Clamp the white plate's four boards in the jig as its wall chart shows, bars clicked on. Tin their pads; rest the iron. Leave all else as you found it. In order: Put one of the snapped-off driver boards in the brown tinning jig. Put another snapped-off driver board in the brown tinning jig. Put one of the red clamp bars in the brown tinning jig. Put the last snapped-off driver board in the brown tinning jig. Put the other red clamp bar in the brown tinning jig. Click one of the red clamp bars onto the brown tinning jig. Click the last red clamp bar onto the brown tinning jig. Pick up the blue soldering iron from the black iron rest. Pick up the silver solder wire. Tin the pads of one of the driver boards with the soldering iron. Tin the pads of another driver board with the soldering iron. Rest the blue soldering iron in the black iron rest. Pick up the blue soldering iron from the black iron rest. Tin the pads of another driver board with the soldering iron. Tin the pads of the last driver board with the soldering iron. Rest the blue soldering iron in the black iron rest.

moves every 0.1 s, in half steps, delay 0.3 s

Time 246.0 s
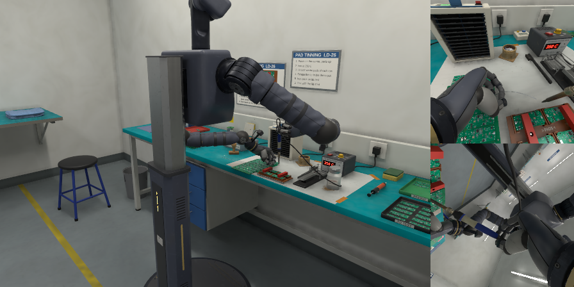C516 R574580599434498575425514435006t516534624i524556625m507555625r490543556l478542551e592561510 L574636629544581461434500425000t517458607i519449608m507455562r490457556l478458551e455596624

hold
hold
hold
hold
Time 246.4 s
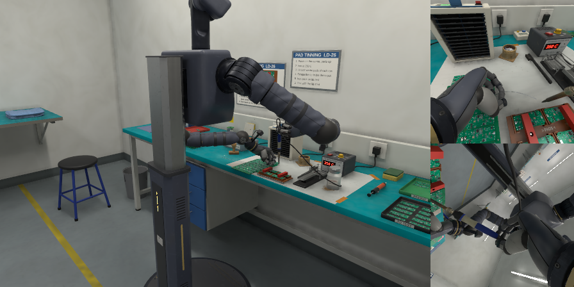C516 R574580599434498575425514435006t516534624i524556625m507555625r490543556l478542551e592561510 L574636629544581461434500425000t517458607i519449608m507455562r490457556l478458551e455596624

hold
hold
hold
hold
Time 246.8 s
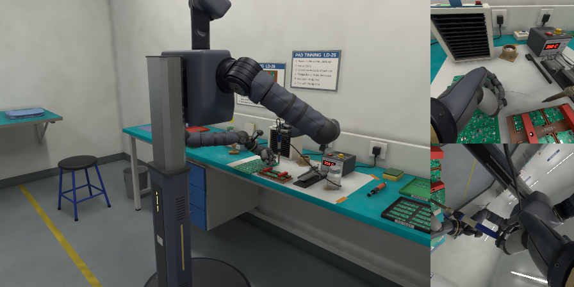C516 R574580599434498575425514435006t516534624i524556625m507555625r490543556l478542551e592561510 L574636629544581461434500425000t517458607i519449608m507455562r490457556l478458551e455596624

hold
hold
hold
hold
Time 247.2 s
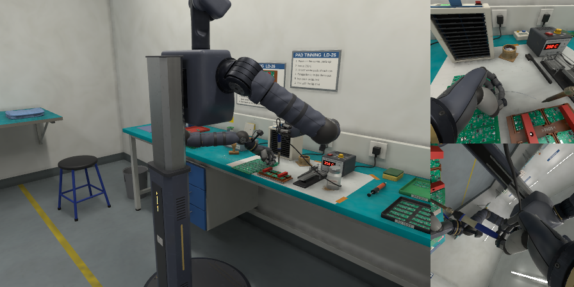C516 R574580599434498575425514435006t516534624i524556625m507555625r490543556l478542551e592561510 L574636629544581461434500425000t517458607i519449608m507455562r490457556l478458551e455596624

hold
hold
hold
hold
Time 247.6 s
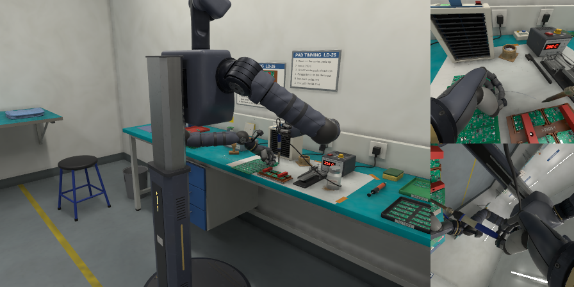C516 R574580599434498575425514435006t516534624i524556625m507555625r490543556l478542551e592561510 L574636629544581461434500425000t517458607i519449608m507455562r490457556l478458551e455596624

Rt502515495i499493498
hold
hold
hold
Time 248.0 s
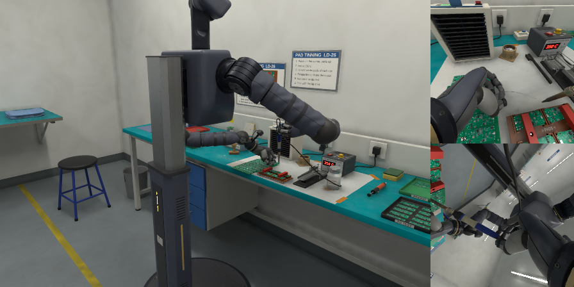C516 R574580599434498575425514435006t516534624i524556625m507555625r490543556l478542551e592561510 L574636629544581461434500425000t517458607i519449608m507455562r490457556l478458551e455596624

hold
hold
hold
hold
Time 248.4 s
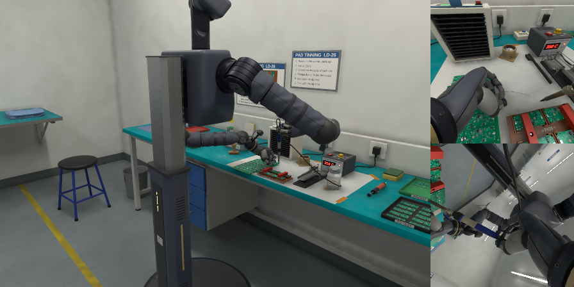C516 R574580599434498575425514435006t516534624i525556626m507555625r490543556l478542551e592561510 L574636629544581461434500425000t517458607i519449608m507455562r490457556l478458551e455596624

hold
hold
hold
hold
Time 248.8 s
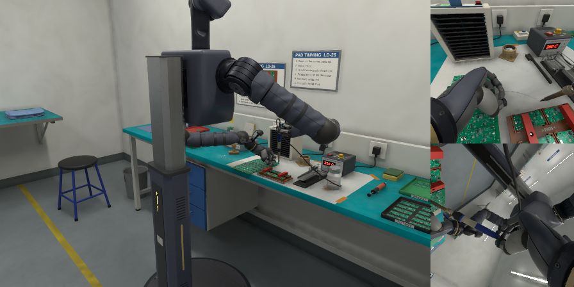C516 R574580599434498575425514435006t516534624i525556626m507555625r490543556l478542551e592561510 L574636629544581461434500425000t517458607i519449608m507455562r490457556l478458551e455596624

hold
hold
hold
hold
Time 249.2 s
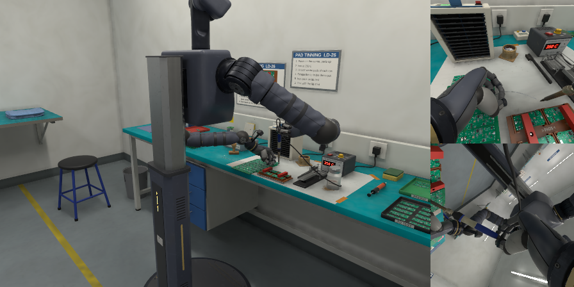C516 R574580599434498575425514435006t516534624i525556626m507555625r490543556l478542551e592561510 L574636629544581461434500425000t517458607i519449608m507455562r490457556l478458551e455596624

hold
hold
hold
hold
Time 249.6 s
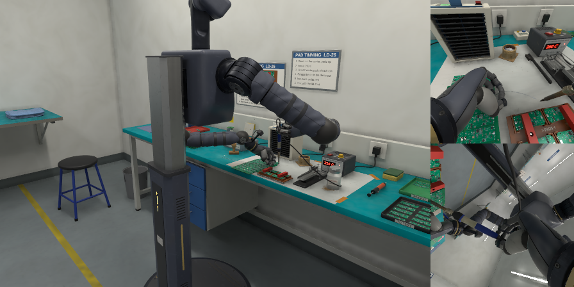C516 R574580599434498575425514435006t516534624i525556626m507555625r490543556l478542551e592561510 L574636629544581461434500425000t517458607i519449608m507455562r490457556l478458551e455596624

hold
hold
hold
R499500502
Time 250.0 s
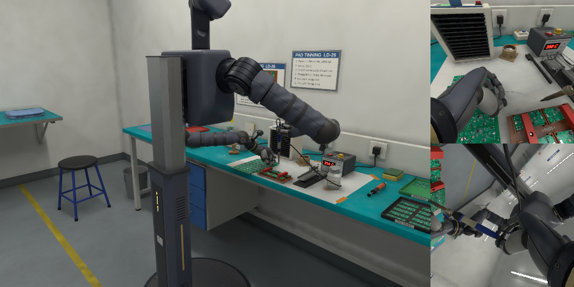C516 R574580599434498575425514435006t516534624i525556626m507555625r490543556l478542551e592561510 L574636629544581461434500425000t517458607i519449608m507455562r490457556l478458551e455596624

R492506507
R486512513
R486512513t503515495i498493497m499495498
R492510511
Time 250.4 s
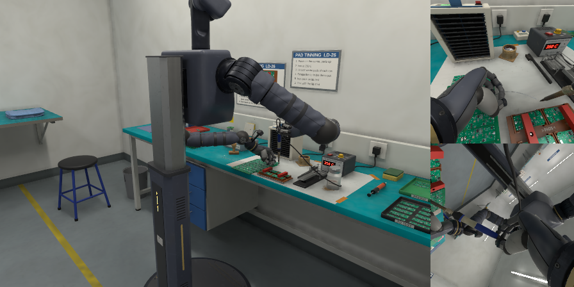C516 R574580600434498575425514435006t516534624i525556626m507555625r490543556l478542551e592561510 L574636629544581461434500425000t517458607i519449608m507455562r490457556l478458551e455596624

R512506506
R533502502
R530498500
hold
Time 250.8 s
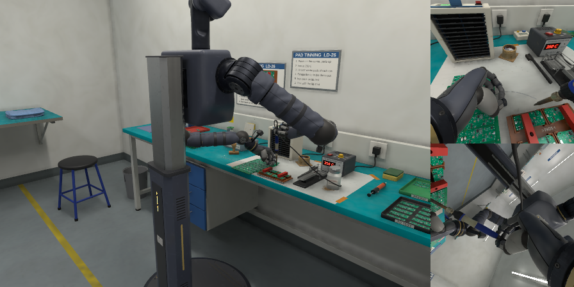C516 R572583602434498575425514435006t516534624i525556625m506555625r490543556l478542551e591563512 L574636629544581461434500425000t517458607i519449608m507455562r490457556l478458551e455596624

hold
hold
hold
hold
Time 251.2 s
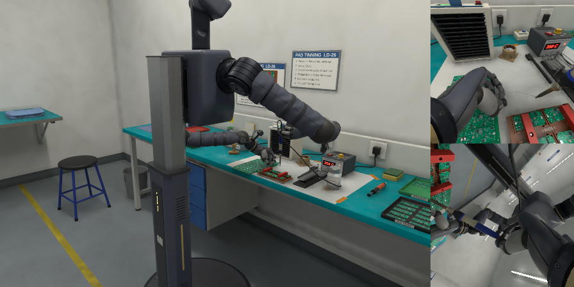C516 R577583602434498575425514435006t516534624i525556625m506555625r490543556l478542551e592562514 L574636629544581461434500425000t517458607i519449608m507455562r490457556l478458551e455596624

hold
hold
R491500500
R480500499
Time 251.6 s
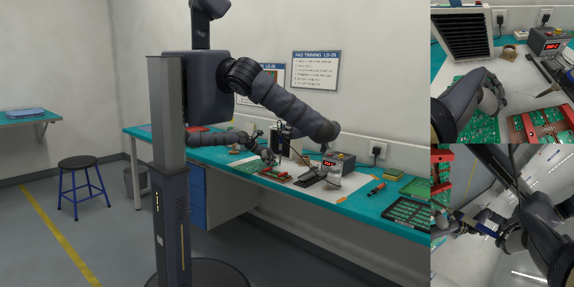C516 R576583602434498575425514435006t516534624i525556625m506555625r490543556l478542551e592562514 L574636629544581461434500425000t517458607i519449608m507455562r490457556l478458551e455596624

R473500491
R474500480
R481504467
R491508461
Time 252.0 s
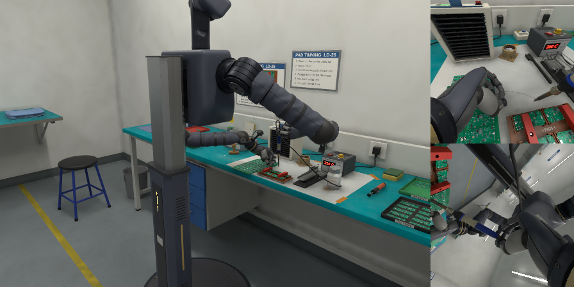C516 R574583602434498575425514435006t516534624i525556625m506555625r490543556l478542551e592562513 L574636629544581461434500425000t517458607i519449608m507455562r490457556l478458551e455596624

R497516471
R499520488
R500516500
hold
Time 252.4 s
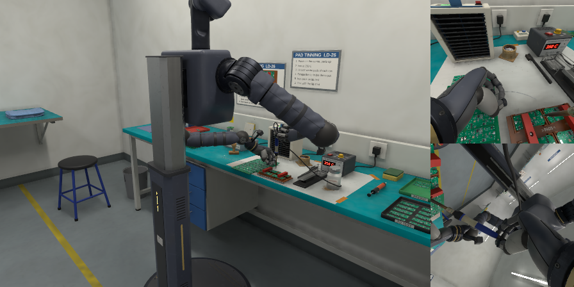C516 R571584595435498576425514435006t516534624i525556625m506555625r490543556l478542551e591563506 L574636629544581461434500425000t517458607i519449608m507455562r490457556l478458551e455596624

hold
hold
hold
hold
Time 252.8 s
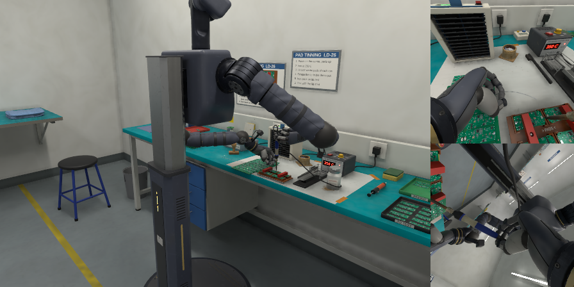C516 R571587595434498575425514435006t516534624i525556625m506555625r490543556l478542551e590564506 L574636629544581461434500425000t517458607i519449608m507455562r490457556l478458551e455596624

hold
hold
hold
hold
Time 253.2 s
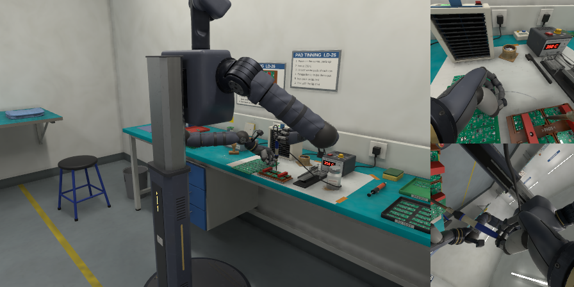C516 R571587595434498575425514435006t516534624i525556625m506555625r490543556l478542551e590564506 L574636629544581461434500425000t517458607i519449608m507455562r490457556l478458551e455596624

Rt501514495i498492497
hold
hold
hold
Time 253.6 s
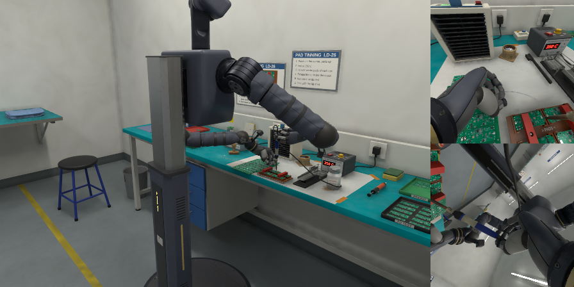C516 R571587595434498575425514435006t516534624i525556625m506555625r490543556l478542551e590564506 L574636629544581461434500425000t517458607i519449608m507455562r490457556l478458551e455596624

hold
hold
hold
hold
